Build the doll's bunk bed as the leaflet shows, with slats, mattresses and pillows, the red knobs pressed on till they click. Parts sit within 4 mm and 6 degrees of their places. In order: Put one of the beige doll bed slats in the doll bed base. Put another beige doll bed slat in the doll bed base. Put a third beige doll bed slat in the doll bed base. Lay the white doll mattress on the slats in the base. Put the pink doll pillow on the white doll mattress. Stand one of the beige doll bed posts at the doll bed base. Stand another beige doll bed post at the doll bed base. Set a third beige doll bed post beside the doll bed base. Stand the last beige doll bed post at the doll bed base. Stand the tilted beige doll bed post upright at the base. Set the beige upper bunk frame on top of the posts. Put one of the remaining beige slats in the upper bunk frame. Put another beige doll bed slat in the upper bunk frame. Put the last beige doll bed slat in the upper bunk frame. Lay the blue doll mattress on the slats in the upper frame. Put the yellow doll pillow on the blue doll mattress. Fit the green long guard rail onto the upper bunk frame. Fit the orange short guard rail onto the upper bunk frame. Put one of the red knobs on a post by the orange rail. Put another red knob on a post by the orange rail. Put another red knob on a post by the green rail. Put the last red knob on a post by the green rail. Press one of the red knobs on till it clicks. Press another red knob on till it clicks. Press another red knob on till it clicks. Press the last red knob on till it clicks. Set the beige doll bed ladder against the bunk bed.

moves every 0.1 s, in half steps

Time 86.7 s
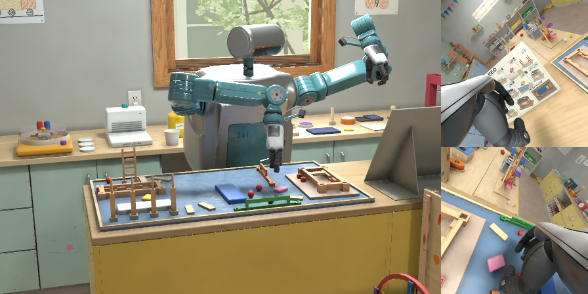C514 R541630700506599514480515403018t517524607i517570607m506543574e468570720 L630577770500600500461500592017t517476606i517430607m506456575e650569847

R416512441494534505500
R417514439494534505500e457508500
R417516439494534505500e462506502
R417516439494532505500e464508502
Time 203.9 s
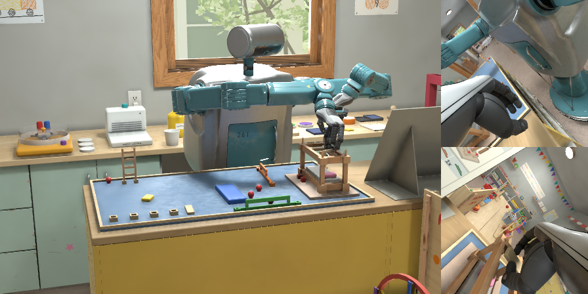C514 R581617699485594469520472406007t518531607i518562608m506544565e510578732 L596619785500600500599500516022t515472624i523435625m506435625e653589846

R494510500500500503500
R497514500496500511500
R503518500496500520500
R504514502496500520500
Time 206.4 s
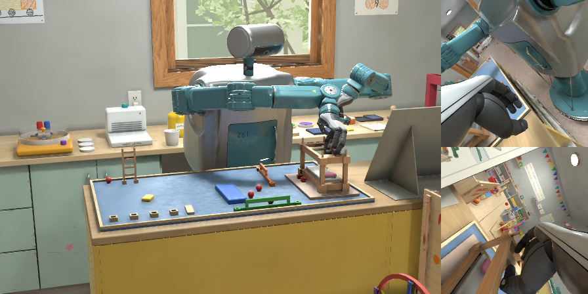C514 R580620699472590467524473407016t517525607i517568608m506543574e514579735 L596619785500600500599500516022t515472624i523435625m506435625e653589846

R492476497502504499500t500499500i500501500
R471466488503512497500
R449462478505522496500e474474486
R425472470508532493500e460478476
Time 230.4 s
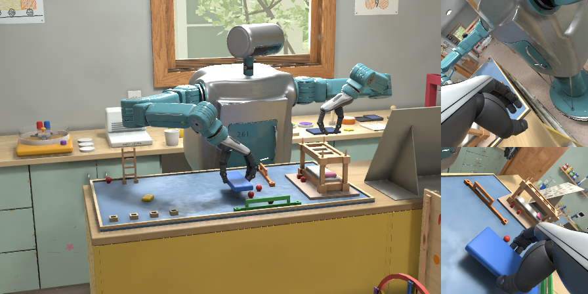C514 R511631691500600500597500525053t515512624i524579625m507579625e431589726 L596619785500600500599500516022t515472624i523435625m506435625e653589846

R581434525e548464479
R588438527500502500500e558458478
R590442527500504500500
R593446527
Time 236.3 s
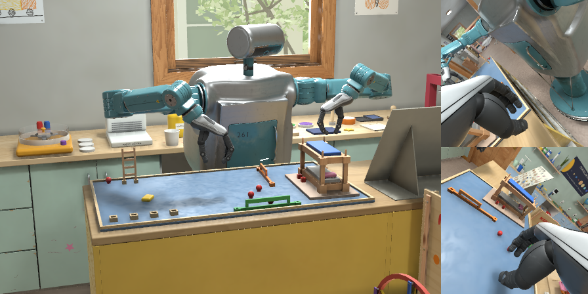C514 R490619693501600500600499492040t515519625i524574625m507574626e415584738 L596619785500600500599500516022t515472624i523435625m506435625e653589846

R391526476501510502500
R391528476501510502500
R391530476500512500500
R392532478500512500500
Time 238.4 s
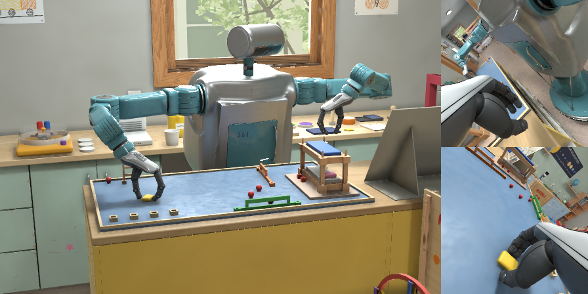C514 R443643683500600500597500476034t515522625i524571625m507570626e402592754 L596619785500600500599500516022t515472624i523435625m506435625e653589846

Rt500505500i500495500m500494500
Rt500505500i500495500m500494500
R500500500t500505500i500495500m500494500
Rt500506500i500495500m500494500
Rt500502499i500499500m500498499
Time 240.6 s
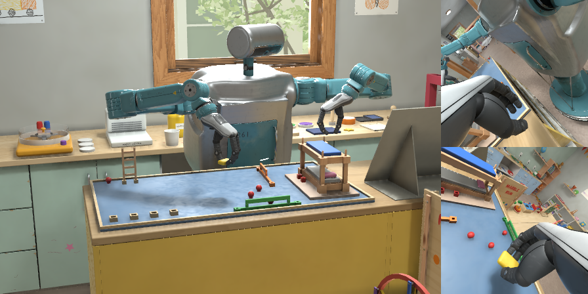C514 R504617689499600500575501433023t515526624i524565625m506564625e421583733 L596619785500600500599500516022t515472624i523435625m506435625e653589846

R608472511500526500500
R610472513500526500500e598462454
R610474513500526500500
R608474511500526500500
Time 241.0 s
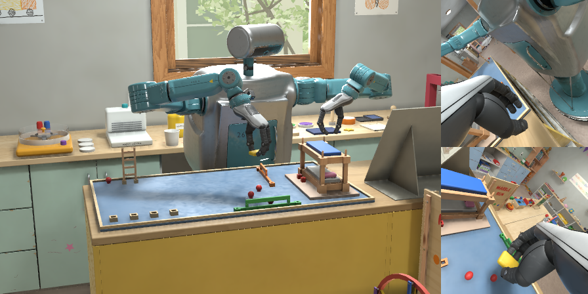C514 R527612692498600501560502420023t515526624i524565625m506564625e442576723 L596619785500600500599500516022t515472624i523435625m506435625e653589846

R608476511500526500500
R610478513499526498500
R610480513499526498500e620468501
R610482513500526500500t500513497e625470512
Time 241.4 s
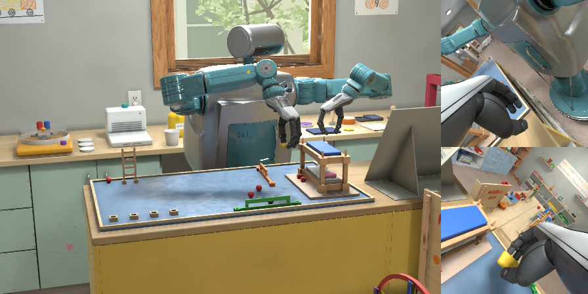C514 R547607694498600501546502411023t515526624i524565625m506564625e467570720 L596619785500600500599500516022t515472624i523435625m506435625e653589846

R611484511498526501500e630476524
R607492512498524501500e627488532
R600502511499522498500e618500537
R579512508499518498500e595506536
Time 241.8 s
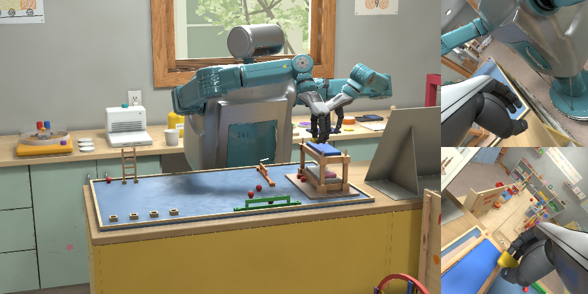C514 R570605696498600502529503404023t515526624i524565625m506564625e494567726 L596619785500600500599500516022t515472624i523435625m506435625e653589846

R548520506499512498500
R521518500
R506510498
hold
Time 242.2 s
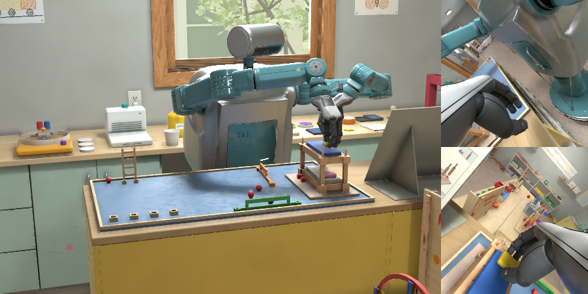C514 R579608697499600502522502402023t515526624i524565625m506564625e502568730 L596619785500600500599500516022t515472624i523435625m506435625e653589846

hold
R500500500
hold
R501506502496500498500
R500514503493500498500
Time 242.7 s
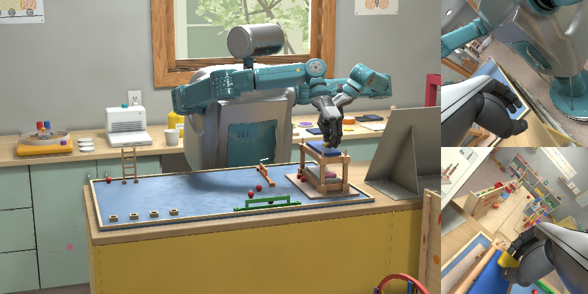C514 R579609697499600501522501402023t515526624i524565625m506564625e502569729 L596619785500600500599500516022t515472624i523435625m506435625e653589846

R498516501
R500512500
R500506500
hold
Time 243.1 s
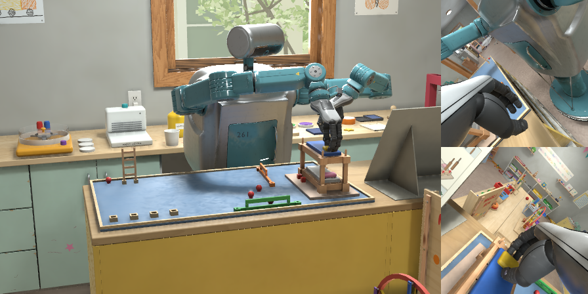C514 R579611697500600499522499402023t515526624i524565625m506564625e501570729 L596619785500600500599500516022t515472624i523435625m506435625e653589846

hold
Rt500510498i499495499m500495498
Rt500503500i500498500m500498500
Rt500499500i500501500m500501500
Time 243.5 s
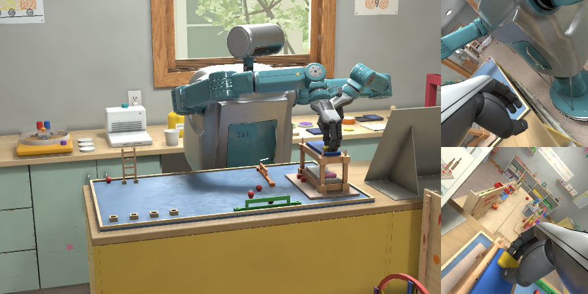C514 R579611697500600499522499402025t515526625i524565625m506565626e501570729 L596619785500600500599500516022t515472624i523435625m506435625e653589846

R500500500t500499500i500502500
R500500500t500498500i500502500m500502500
Rt500498500i500503500m500502500
Rt500495500i500505500m500507500
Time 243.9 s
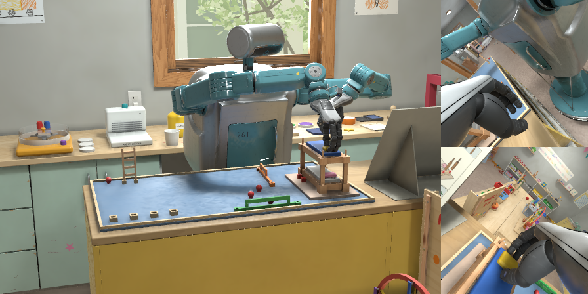C514 R579611697499600499522499402028t515524625i524568625m506567626e501570729 L596619785500600500599500516022t515472624i523435625m506435625e653589846

hold
Rt500498500m500504500
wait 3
R500498500
hold
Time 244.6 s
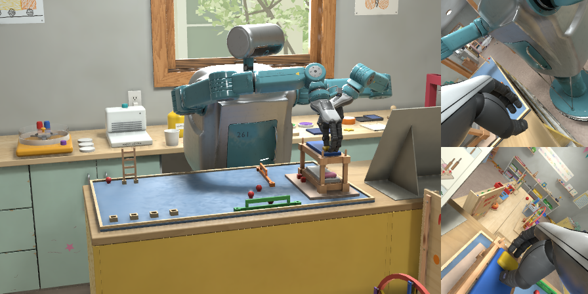C514 R579611697499600499522499402036t515521625i524572625m506572626e501570729 L596619785500600500599500516022t515472624i523435625m506435625e653589846

R500496500
R500488500
R499480498
R488474489
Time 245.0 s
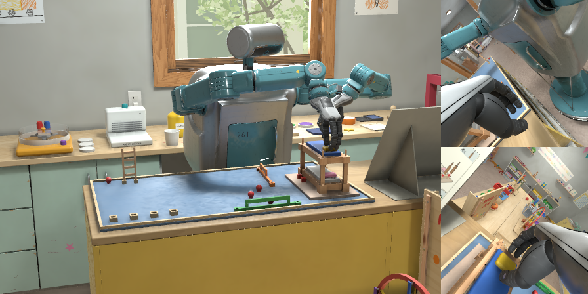C514 R579609697499600499522499402036t515521625i524572625m506572626e501569729 L596619785500600500599500516022t515472624i523435625m506435625e653589846

R474472480500498500500t500505500i500497500m500496500
R453486464t500507500i500495500m500494500
R435506451e434502473
R424526441503498500500t500502500i500499500m500499500e425510470
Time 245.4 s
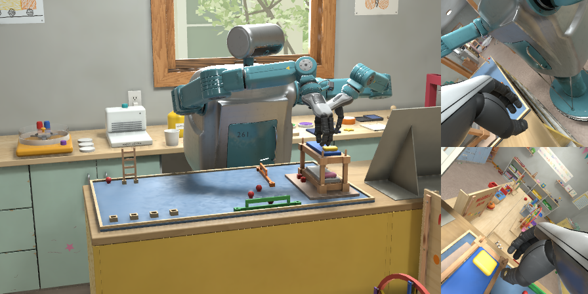C514 R572605692500600498523498403028t515526625i524569625m506568626e492568725 L596619785500600500599500516022t515472624i523435625m506435625e653589846

R422534441t501505499i500498500m500497499
R423540443500498500500t500501500i500498500m500498500
R424542441500498500500t500503499m500497499
R426546443t500506498i499497499m500496499
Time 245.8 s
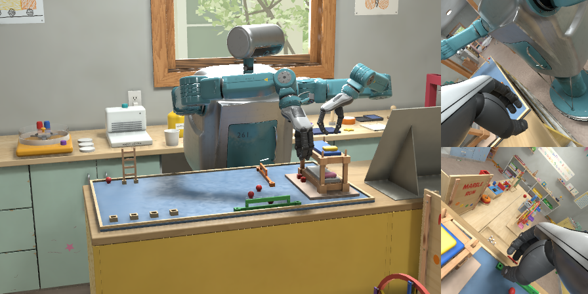C514 R554614678500600499524499403022t515529624i524566625m506565625e476573720 L596619785500600500599500516022t515472624i523435625m506435625e653590846

R426546443t500499500i500499500m500501500
R427548444500498500500m500501500e438526493
R428550446e444524496
R435552451502498499500e455526497
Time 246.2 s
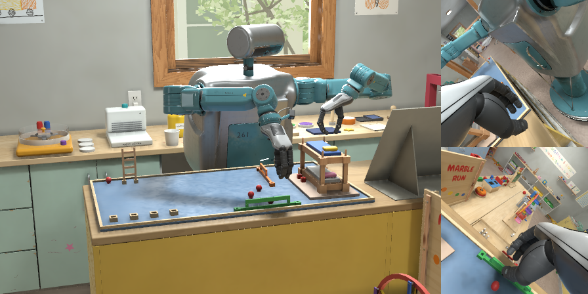C514 R538624666500600500526500403021t515529624i524565625m506565625e464579718 L596619785500600500599500516022t515472624i523435625m506435625e653589846

R446552460
R463542474
R481530487
hold
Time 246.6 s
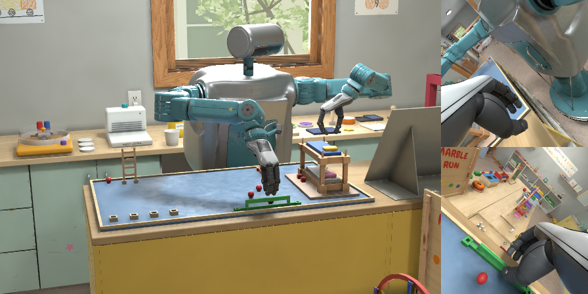C514 R530633660500600500526500403022t515528624i524565625m506565625e458584718 L596619785500600500599500516022t515472624i523435625m506435625e653589846

R499504498
hold
hold
hold
R501512502
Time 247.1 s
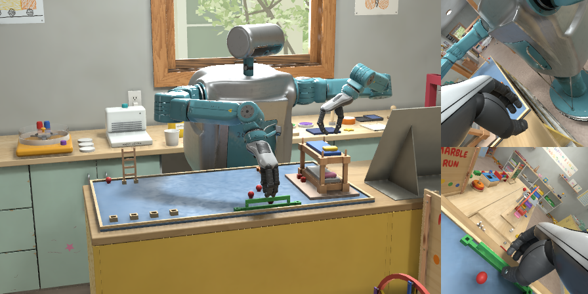C514 R530634660500600500526500403022t515528624i524565625m506565625e458584718 L596619785500600500599500516022t515472624i523435625m506435625e653589846

R500524500
R500526500
R500518500t500502500i500497500m500498500
R500512500t500505500i500495500m500496500
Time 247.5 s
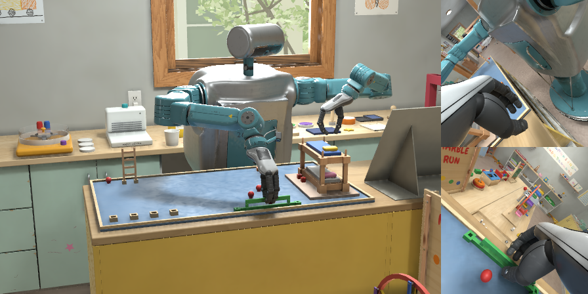C514 R530638660500600500526500403021t515529624i524565625m506565625e458586718 L596619785500600500599500516022t515472624i523435625m506435625e653589846

Ri500495500
Rt500504500i500495500m500496500
R500500500t500504500i500495500m500496500
Rt500504500i500495500m500496500
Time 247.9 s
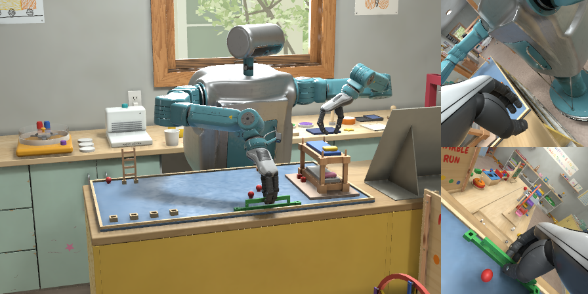C514 R530639660500600500526500403009t515534624i524558626m506559625e458587718 L596619785500600500599500516022t515472624i523435625m506435625e653589846

Rt500504500i500495500m500496500
Rt500504500i500494500m500496500
Rt500502500i500499500m500496500
Rt500499500m500496500
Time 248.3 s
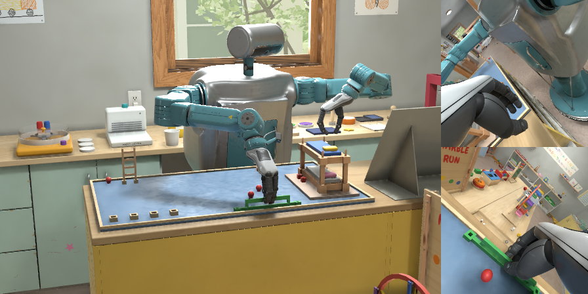C514 R530639660500600500526500403004t515536625i524555626m506555625e458587718 L596619785500600500599500516022t515472624i523435625m506435625e653589846

Rt500501500i499499499m501500500
Rt500507498i499494498m500499499
R500492500t501513496i498492498m500497498
R500478500t501515495i498491497m499495497
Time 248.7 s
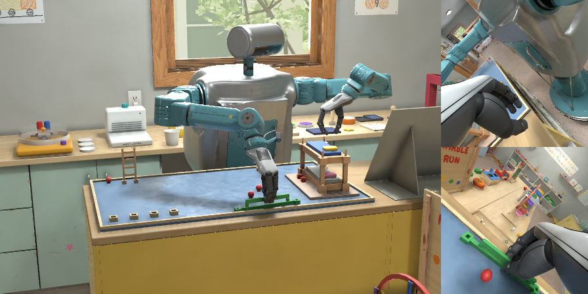C514 R530638660500600500526500403002t515537624i524553626m507555625e458587718 L596619785500600500599500516022t515472624i523435625m506435625e653589846

R503454503500498500500m499494497
R505428506500494500500
R516408515500486500500t502514495e502454506
R531402529500478500500
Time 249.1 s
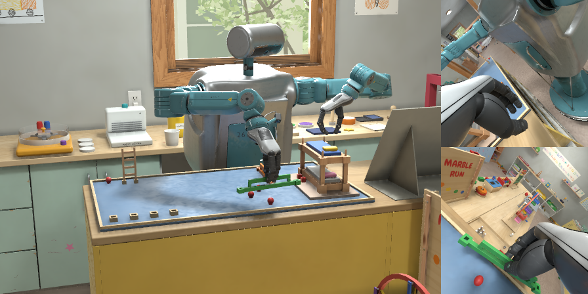C514 R532622662500600500533500406001t514538624i524553626m506555625e458580718 L596619785500600500599500516022t515472624i523435625m506435625e653589846

R544412541501468502500
R555426550501458502500
R560440556501454502500
R564450561501450502500
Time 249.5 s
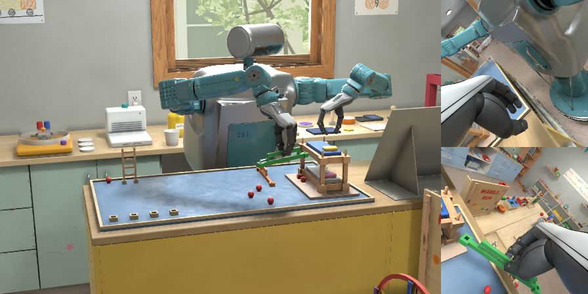C514 R544607673499600500560501420001t514538624i524553626m506555625e462574719 L596619785500600500599500516022t515472624i523435625m506435625e653589846

R567460564504448502500
R570468564504448502500e544486504
R571474565501448502500e545488506
R569476567501448502500e549490507
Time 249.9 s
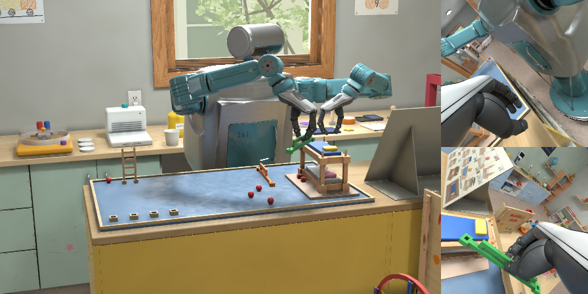C514 R558600687497600501586503448001t514538624i524553626m506555625e471571720 L596619785500600500599500516022t515472624i523435625m506435625e653589846

R569480567501446502500t503513495
R571484565501446502500
R572488567501446502500
R571490568501446502500
